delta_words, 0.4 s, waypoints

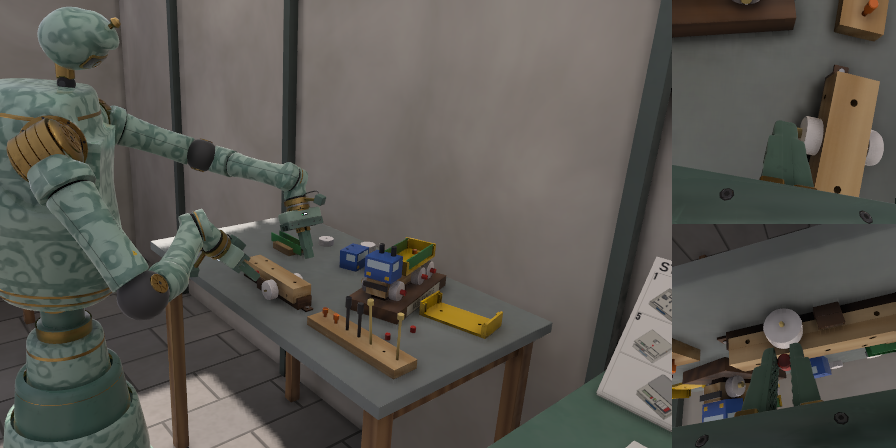R -188 574 1339, 56 71 44, -62 0 79, 13. L -51 557 1450, 26 91 -33, -78 0 -62, 0. Base. Camera 658, 1 31 95, 100 -4 0

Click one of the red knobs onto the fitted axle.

R right 1 down 25 away 1 tipaway 0 close 13 L down 22 near 1 B500500500
